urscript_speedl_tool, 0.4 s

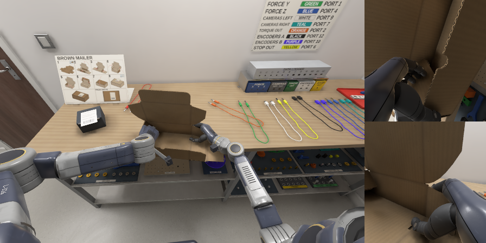R 51 569 492, -72 62 31, -12 -55 83, 36, tips 24 25 123, 21 76 125, 4 75 125, -12 71 122, -27 73 110. L -166 533 414, -49 83 28, -37 9 -93, 79, tips 15 1 125, 21 -91 126, 3 -95 125, -12 -89 122, -28 -91 109. Base. Head -5 44. Camera 1471, 0 70 72, 100 0 0

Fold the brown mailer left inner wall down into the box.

speedl(in_tool([-0.009, -0.002, 0.007, 0.00, 0.00, 0.00]), a=5) # right
rq_move(99) # right
set_thumb([-0.003, -0.021, 0.001]) # right
set_index([0.000, 0.020, -0.001]) # right
set_middle([0.000, 0.016, 0.000]) # right
set_ring([0.000, 0.028, 0.000]) # right
set_little([0.000, 0.026, -0.001]) # right
speedl(in_tool([-0.026, 0.009, 0.014, 0.22, 0.10, 0.46]), a=5) # left
rq_move(0) # left
set_thumb([0.000, 0.021, -0.003]) # left
set_index([0.000, -0.026, -0.001]) # left
set_middle([0.000, -0.027, -0.002]) # left
set_ring([0.000, -0.035, 0.000]) # left
set_little([-0.001, -0.025, -0.013]) # left
set_base([0.000, 0.000, 0.000])
set_head([0.00, 0.00])
